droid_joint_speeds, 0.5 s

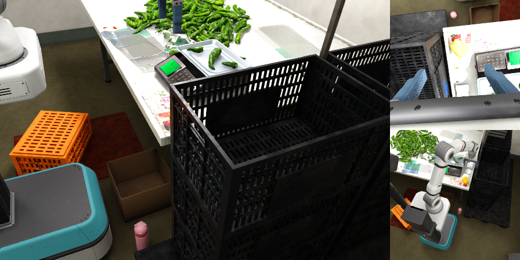R joints 23 21 103 0 56 -24, 523 -202 1048, 0 0 -100, -2 100 0, 100. Torso joints 514. Camera 234 -1014 1378, 33 70 -64, 92 -40 4

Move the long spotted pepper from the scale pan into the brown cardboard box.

[-0.34, 0.33, -0.31, -0.03, 0.02, -0.08, 0.33, 0.000]
